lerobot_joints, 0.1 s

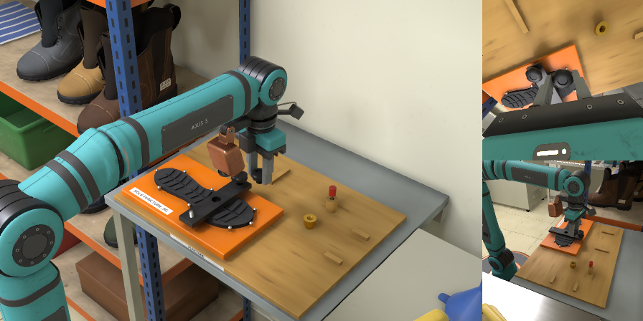R joints -9 -6 98 0 88 -173, 587 81 127, 0 0 -100, 2 -100 0, 37. Camera -135 -809 981, 49 65 -58, 79 -61 -1
{"j1.pos": -8.9, "j2.pos": -6.2, "j3.pos": 98.2, "j4.pos": -0.2, "j5.pos": 88.0, "j6.pos": -172.6, "grip.pos": 34}

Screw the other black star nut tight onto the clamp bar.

{"j1.pos": -9.1, "j2.pos": -6.6, "j3.pos": 98.3, "j4.pos": -0.2, "j5.pos": 88.3, "j6.pos": -171.9, "grip.pos": 25}
